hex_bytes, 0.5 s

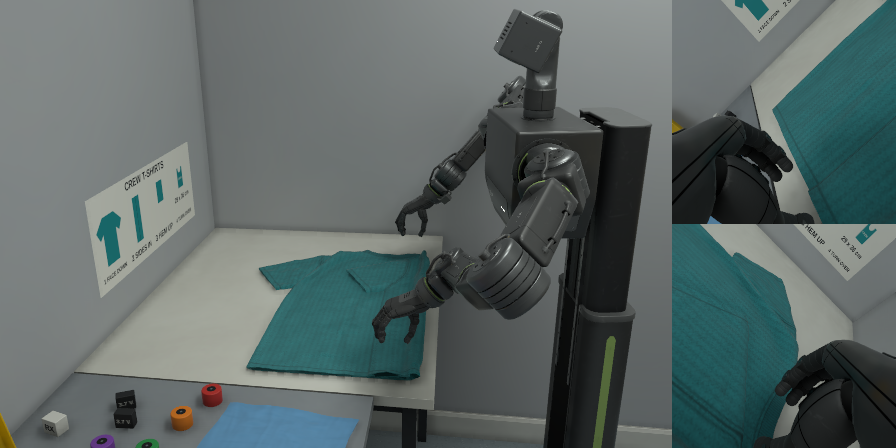R 204 678 1780, -5 100 1, -98 -5 17, 37, tips 13 15 104, 17 64 105, 3 64 105, -10 64 102, -23 68 92. L 105 680 1188, -14 99 3, 98 14 -17, 37, tips 12 -15 105, 17 -64 105, 3 -64 105, -11 -64 102, -24 -67 92. Base. Camera 775, -1 34 94, 100 3 0

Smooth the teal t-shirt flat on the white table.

94EC6D741848806801BF88118B57E37FF78B7F28017C27FE8007E28007FF7C78007F94AF78E7497F37FCC1081173E7D67FF8647F28018427F180081E8007FF82A800800800800
